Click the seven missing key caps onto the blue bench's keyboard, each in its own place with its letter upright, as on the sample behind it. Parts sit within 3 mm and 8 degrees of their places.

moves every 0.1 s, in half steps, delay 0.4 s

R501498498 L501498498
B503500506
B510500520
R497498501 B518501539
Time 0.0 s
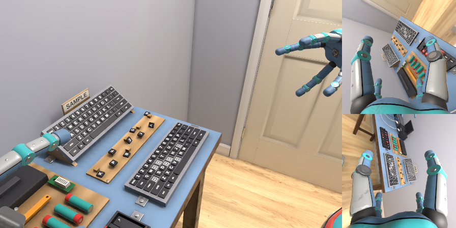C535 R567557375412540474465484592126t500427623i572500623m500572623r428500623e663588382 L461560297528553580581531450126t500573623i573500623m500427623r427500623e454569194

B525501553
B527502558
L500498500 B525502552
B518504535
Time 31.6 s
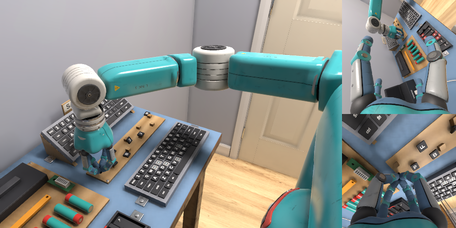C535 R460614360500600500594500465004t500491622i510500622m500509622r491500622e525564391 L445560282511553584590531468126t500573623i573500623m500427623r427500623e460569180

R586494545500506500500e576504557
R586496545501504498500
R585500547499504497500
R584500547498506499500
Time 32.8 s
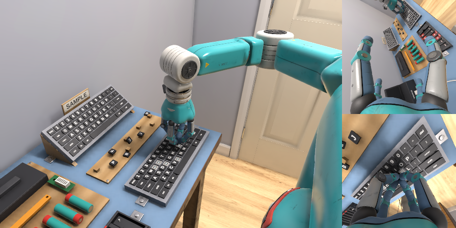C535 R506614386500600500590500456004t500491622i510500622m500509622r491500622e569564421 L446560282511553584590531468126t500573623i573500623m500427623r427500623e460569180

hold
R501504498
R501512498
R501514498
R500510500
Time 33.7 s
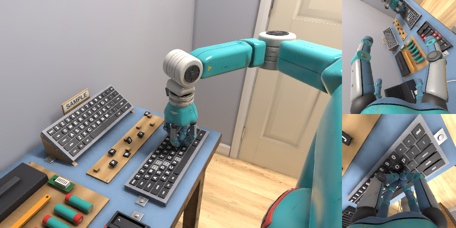C535 R507617386500600500590500456004t500491622i510500622m500509622r491500622e570565421 L446560282511554584590531468126t500573623i573500623m500427623r427500623e460569180

hold
R500502500t500504498i492500496m500494496r507500496
R497496501t500500499i497500499m500498499r502500499
R493486508500492500500t500495501i503500500m500504501r497500500
R484472522499482502500t500494502i505500501m500506502r495500501
R475468542499472502500
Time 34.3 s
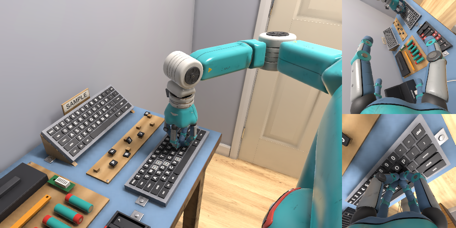C535 R507618386500600501590500456004t500491622i510500622m500509622r491500622e570565421 L446560282511553584590531468126t500573623i573500623m500427623r427500623e460569180

R466472558500464500500t500503501i498500501m500497501r502500501
R455476572500460500500t500505500
R448484580500458500500t500506500i495500500m500494500r505500500
R446490586499458502500t500506500i495500500m500494500r505500500
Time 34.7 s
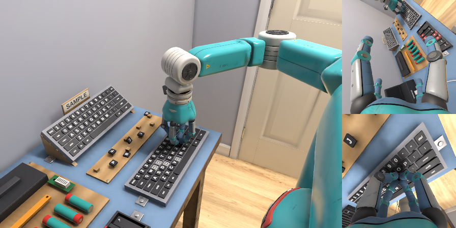C535 R504614389500600500593500464012t500487623i512500622m500512623r488500622e569563421 L445560282511553584590531468126t500573623i573500623m500427623r427500623e460569180

R449494584499458502500t500505500i495500500m500494500r505500500
R454496575501458503500t500505499i494500499m500494499r506500499
R460498563502460501500t500504498i496500498m500495497r504500498
R472500546502468501500t500507497i492500496m500491495r508500496
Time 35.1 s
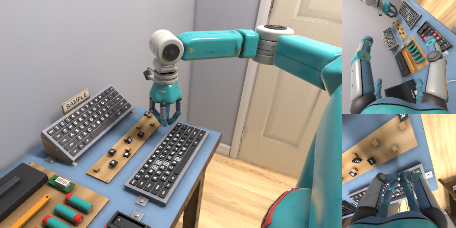C535 R496611403501600500599499489005t500491623i510500623m500509624r490500623e566561420 L445560282511553584590531468126t500573623i573500623m500427623r427500623e460569180

R482500530501478503500
R493498515t500506497
R501498504
hold
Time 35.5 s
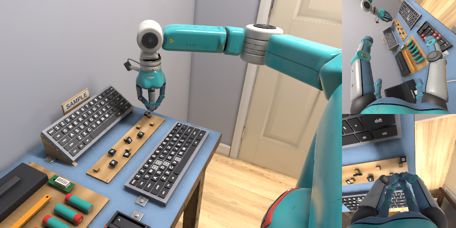C535 R485610420501600500598500520000t500493624i508500624m500507625r492500624e557560417 L445560282511554584590531468126t500573623i573500623m500427623r427500623e460569180

hold
hold
R493510502500498500500
R487522506500496500500
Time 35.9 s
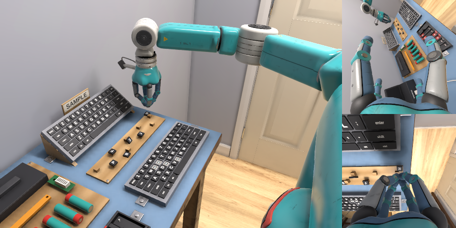C535 R483611424500600500596500529000t500494624i508500624m500506624r492500624e555559416 L445560282511554584590531468126t500573623i573500623m500427623r427500623e460569180

R490530505500496500500t500505497r507500496
R497530501i493500496m500492496
R503524499500498500500
R501514498
R498506493
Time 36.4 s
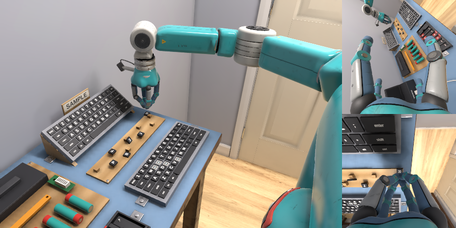C535 R481613425500600500595500531000t500494624i508500624m500506624r492500624e553561415 L446560282511554584590531468126t500573623i573500623m500427623r427500623e460569180

R496506486
R495506484i494500497r506500497
R496506482t500505497
R496506482
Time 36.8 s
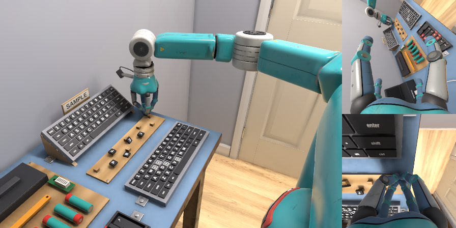C535 R481619425500600500595500532000t500494624i508500624m500506624r492500624e552563414 L446560282511553584590531468126t500573623i573500623m500427623r427500623e460569180

R496504482
R497500484m500493496
R497498482
R500496481
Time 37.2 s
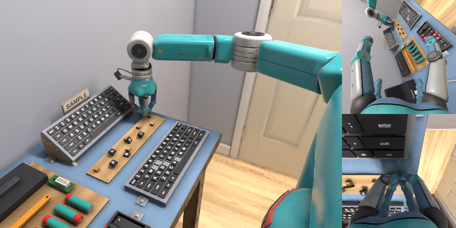C535 R479619422500600500595500532000t500494624i508500624m500506624r492500624e551563414 L446560282511553584590531468126t500573623i573500623m500427623r427500623e460569180

R499496483
R499496485
R497496482
R499490489t500504497
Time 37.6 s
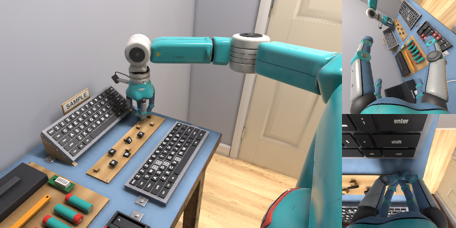C535 R478620418500600500595500532000t500494624i508500624m500506624r492500624e550564413 L446560282511554584590531468126t500573623i573500623m500427623r427500623e460569180

R501482496500504500500i495500497m500494496r505500497
R504472499500530500500t500501498i498500498m500498497r502500498
R507466498500556500500t500494499i505500499m500505499r495500499
R507468498500566500500t500490500i509500500m500510500r491500500
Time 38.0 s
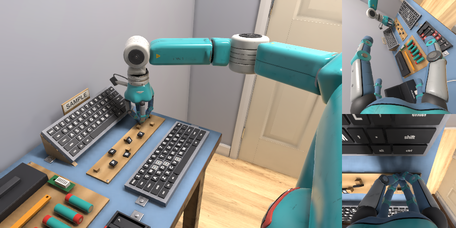C535 R477620414500600500595500532000t500494624i508500624m500506624r492500624e550564413 L445560282511554584590531468126t500573623i573500623m500427623r427500623e460569180

R507474498500568500500t500491500
R507482498501570498500
R507486498501566498500
R504492499500540500500
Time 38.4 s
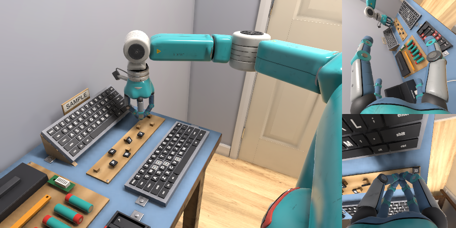C535 R478614414500600500600500505005t500490622i510500623m500509623r490500623e551562414 L445560282511554584590531468126t500573623i573500623m500427623r427500623e460569180

R502496501500514500500i499500500
Rt500501501i499500500r501500500
hold
Rt500501500m500499500
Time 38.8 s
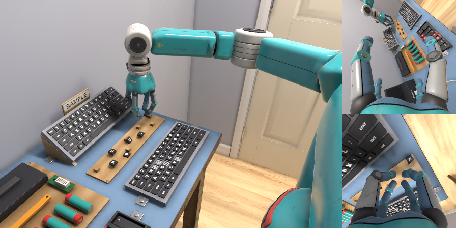C535 R479611414500600500592500461020t500483623i517500623m500516623r483500623e552561414 L445560282511554584590531468126t500573623i573500623m500427623r427500623e460569180

hold
hold
R505502510500484500500t500505500i495500500m500494500r506500500
R509506524499466502500
R512512540499450502500t500505500i494500500m500494500r506500500
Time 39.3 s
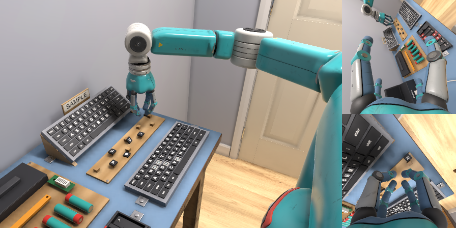C535 R479611414500600500590500456019t500484623i516500623m500516623r484500623e552561414 L445560282511554584590531468126t500573623i573500623m500427623r427500623e460569180

R514516547500438500500t500505500i494500499m500494499r506500499
R513516549500432500500t500505500i494500499m500494499r506500499
R511512544501432503500t500505500i494500500m500494500r506500500
R510506533501446503500t500505500i495500500m500495500r506500500
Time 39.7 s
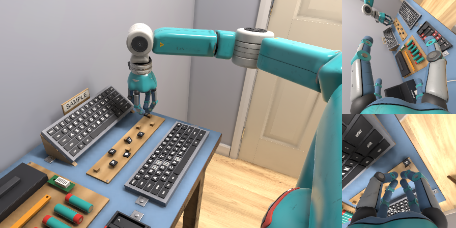C535 R481613419500600500597500477009t500489623i512500624m500511624r489500624e553561415 L446560282511554584590531468126t500573623i573500623m500427623r427500623e460569180

R507502523500462500500t500503499i496500498m500496498r504500498
R503510511500480500500t500507496i491500495m500491495r509500495
R500518500t500507496m500490495r510500495
R501516496m500491496
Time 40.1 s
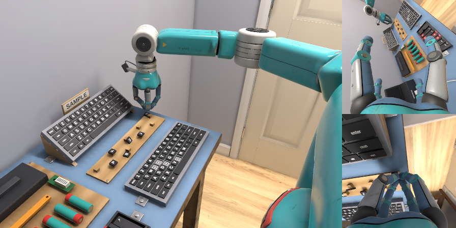C535 R483616428500600500598500520002t500492624i508500624m500508625r492500625e554561416 L445560282511554584590531468126t500573623i573500623m500427623r427500623e460569180

R499508496t500506497r509500496
R498502493
R497498489
R494498485i492500496
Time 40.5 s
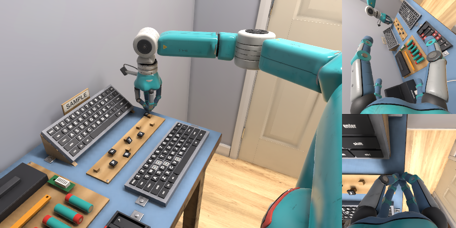C535 R483620430500600500595500532000t500494624i507500624m500507624r493500625e554563415 L445560282511554584590531468126t500573623i573500623m500427623r427500623e460569180

R493498483t500506497
R494500481m500492495r507500496
R496502482
R494500485t500505497
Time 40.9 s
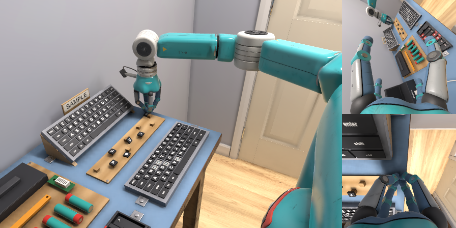C535 R482620429500600500595500532000t500493624i507500624m500507625r494500624e554563415 L446560282511554584590531468126t500573623i573500623m500427623r427500623e460569180

R493498483r507500496
R493500483
R492498485m500489495
R494488487
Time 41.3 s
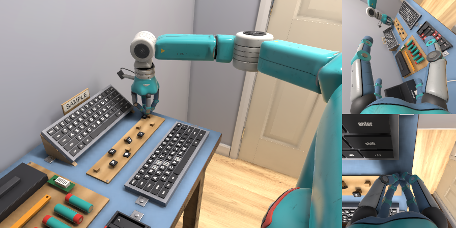C535 R481620426500600500595500532001t500493624i507500624m500508625r494500624e553563415 L446560282511554584590531468126t500573623i573500623m500427623r427500623e460569180

R495476490497504501500t500505497i494500497r506500497
R499466489500528500500t500501498i498500498m500494496r502500498
R503466484500554500500t500494499i505500499m500503498r494500499
R502472480500568500500t500490499i510500499m500508498r489500499
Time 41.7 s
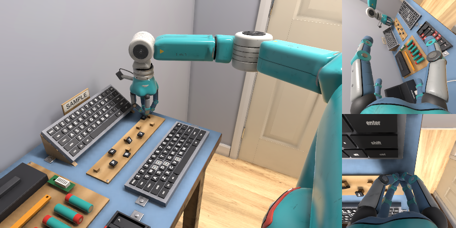C535 R480619423500600500595500532003t500493624i506500624m500509625r494500624e552563414 L446560282511554584590531468126t500573623i573500623m500427623r427500623e460569180

R501478479500570500500i509500500r490500500
R499482478500570500500m500506500
R500486481500564500500
R500492487501540498500t500500501i501500500r499500500
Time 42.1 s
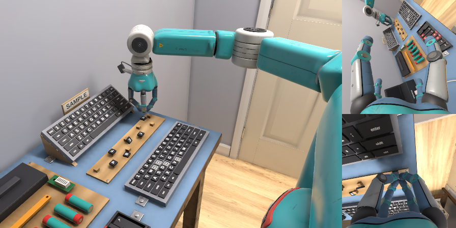C535 R480613420500600500600500498009t500488623i510500623m500510623r489500623e552561415 L446560282511554584590531468126t500573623i573500623m500427623r427500623e460569180

Rt500501500r501500500
R503498499500502500500t500501500
hold
Rt500501500i499500500
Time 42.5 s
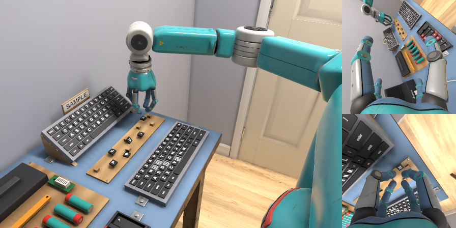C535 R480611417500600501590500457020t500483623i517500623m500516623r483500623e552560415 L446560282511553584590531468126t500573623i573500623m500427623r427500623e460569180

hold
hold
R499516508500502500500r501500500
R499536516500506500500
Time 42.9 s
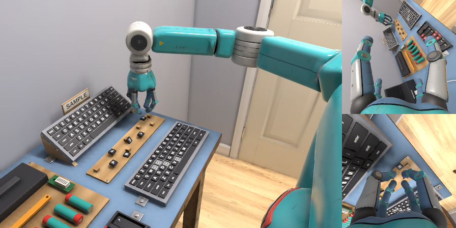C535 R480611417500600501590500456019t500484623i516500623m500516623r484500623e552560415 L445560282511554584590531468126t500573623i573500623m500427623r427500623e460569180

R500542513
R501534504
R503520499500502500500
R503510499
hold
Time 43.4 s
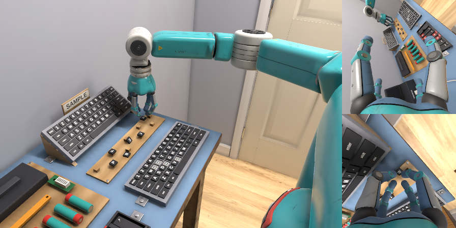C535 R479617419500600500589500454019t500484623i516500623m500516623r484500623e552563414 L445560282511554584590531468126t500573623i573500623m500427623r427500623e460569180

hold
Rt500504500i496500500m500496500r504500500
Rr505500500
Rt500505500i495500500m500495500r505500500
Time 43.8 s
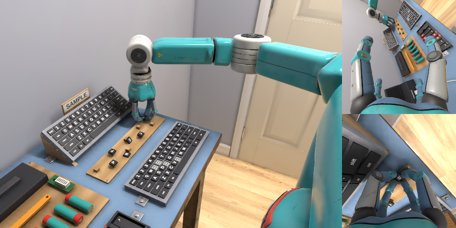C535 R479620419500600500588500453019t500484623i516500623m500516623r485500623e552565414 L446560282511553584590531468126t500573623i573500623m500427623r427500623e460569180

Rt500505500i499500500m500495500r501500500
R502500501500500500500t500502499i496500498m500496498r505500498
Rt500505497i491500495m500491495r510500495
Rt500505496
Rm500493496r508500496
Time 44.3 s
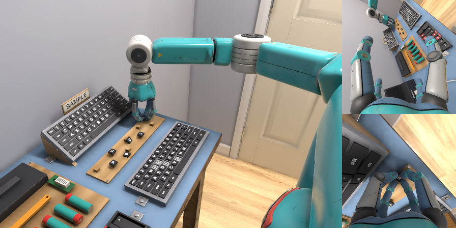C535 R479620419500600500588500453013t500488623i513500623m500513623r487500624e552565414 L446560282511553584590531468126t500573623i573500623m500427623r427500623e460569180

R503500499t500504498i493500497m500494497r507500496
R503496499
R503492499
R503484499
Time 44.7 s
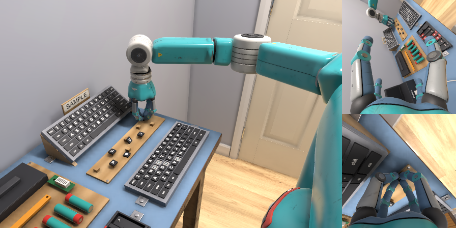C535 R479620419500600500588500453005t500492621i510500622m500509622r491500622e552564414 L446560282511553584590531468126t500573623i573500623m500427623r427500623e460569180

R502478501
R502476501
R501476498
R501484498
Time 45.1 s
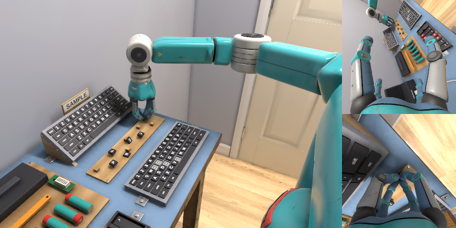C535 R479620419500600500588500453004t500492621i510500622m500509622r491500622e552564414 L445560282511554584590531468126t500573623i573500623m500427623r427500623e460569180

hold
hold
R509494480500480500500i492500496m500493497r508500496
R514490456500458500500t500503498i491500495m500492496r509500495
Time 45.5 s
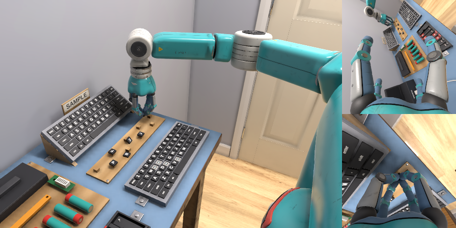C535 R479615419500600500588500453004t500492621i510500622m500509622r491500622e552562414 L445560282511554584590531468126t500573623i573500623m500427623r427500623e460569180

R519490435500438500500
R525490418500424500500
R529492406500416500500
R531494399500416500500
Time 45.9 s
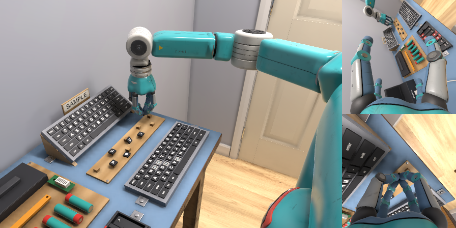C535 R480614416500600500593500462004t500492621i510500622m500509622r491500622e553562415 L445560282511554584590531468126t500573623i573500623m500427623r427500623e460569180

R533496395500416500500
R532498397498416499500
R528502408498416499500
R523504423498420499500
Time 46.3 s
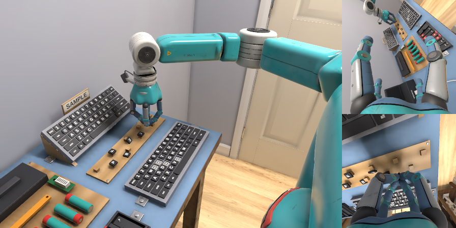C535 R485613398500600501598500519004t500492621i510500622m500509622r491500622e555562416 L445560282511554584590531468126t500573623i573500623m500427623r427500623e460569180

R516504444500436500500
R512502464500456500500
R506500483500478500500
R502498494
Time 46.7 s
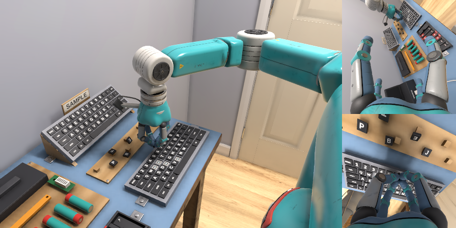C535 R492614377500600500568500573004t500492621i510500622m500509622r491500622e552563415 L445560282511553584590531468126t500573623i573500623m500427623r427500623e460569180

hold
hold
hold
R500504500
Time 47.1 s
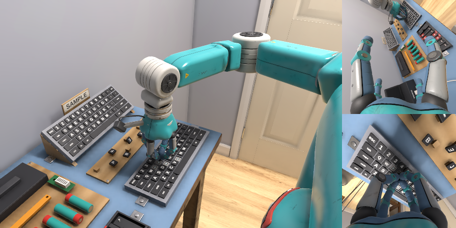C535 R494614370500600501545499589004t500492621i510500622m500509622r491500622e551564414 L446560282511554584590531468126t500573623i573500623m500427623r427500623e460569180

R500510500500498500500
R501510498
R503508499
R503510499
R502510501
